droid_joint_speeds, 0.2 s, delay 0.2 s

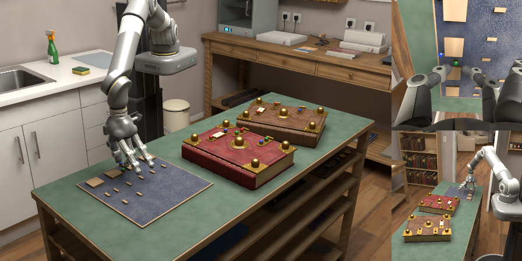R joints 66 57 -2 74 -13 57 -74, 312 -618 921, 0 0 -100, 98 -18 0, 23, tips 0 -24 176, 30 124 158, 0 22 178, -30 124 157. Torso joints 867. Base. Camera 1200 -1557 1616, -48 77 -42, 85 53 0

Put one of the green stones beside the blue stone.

[0.00, 0.09, 0.01, -0.02, 0.03, -0.09, 0.03, 0.85, 0.000, 0.000, 0.000, 0.000, 0.000, 0.000, 0.000, 0.000, 0.000, 0.000, 0.000, 0.000, 0.000, 0.000, 0.000, 0.00]
